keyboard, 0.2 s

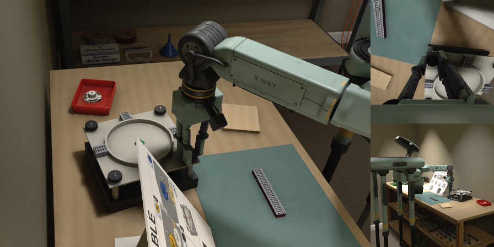R 58 596 649, 0 100 0, -86 0 -51, 24. Base. Camera 703, 5 63 78, 100 -7 0

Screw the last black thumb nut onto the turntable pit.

> f2 e21 x24
